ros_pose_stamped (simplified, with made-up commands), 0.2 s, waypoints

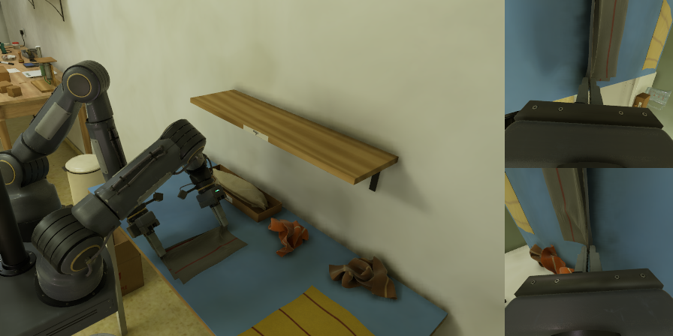R 543 -125 26, 9 -64 -76, 0 77 -64, 4. L 308 -126 25, 18 -63 -76, 0 -77 64, 3. Base. Camera -74 -911 784, 60 64 -48, 75 -66 6
right_pose: {position: {x: 0.5431, y: -0.1246, z: 0.0255}, orientation: {x: -0.015, y: 0.939, z: -0.340, w: 0.042}}
right_gripper: {position: 0.0035}
left_pose: {position: {x: 0.3083, y: -0.1265, z: 0.0245}, orientation: {x: 0.936, y: 0.032, z: 0.083, w: 0.339}}
left_gripper: {position: 0.0026}
base: {forward: 0.0000, left: 0.0000, turn_left: 0.000}

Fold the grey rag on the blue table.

right_pose: {position: {x: 0.5434, y: -0.1102, z: 0.0412}, orientation: {x: -0.014, y: 0.951, z: -0.306, w: 0.041}}
right_gripper: {position: 0.0051}
left_pose: {position: {x: 0.3076, y: -0.1118, z: 0.0395}, orientation: {x: 0.948, y: 0.029, z: 0.082, w: 0.305}}
left_gripper: {position: 0.0025}
